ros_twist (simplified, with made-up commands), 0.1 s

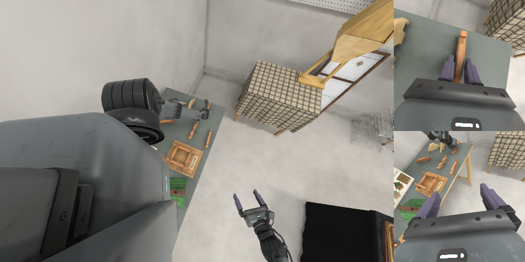R 395 -29 334, -8 81 -58, 100 6 -5, 94. L 327 636 34, 26 59 -77, 91 -41 0, 27. Base. Camera 166 56 1043, 4 36 -93, 99 -11 0

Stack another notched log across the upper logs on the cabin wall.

right_twist: {linear: {x: 0.000, y: 0.000, z: 0.000}, angular: {x: 0.00, y: 0.00, z: 0.00}}
right_gripper: {position: 0.094}
left_twist: {linear: {x: 0.000, y: 0.000, z: 0.000}, angular: {x: 0.00, y: 0.00, z: 0.00}}
left_gripper: {position: 0.000}
cmd_vel: {linear: {x: 0.000, y: 0.000}, angular: {z: 0.00}}
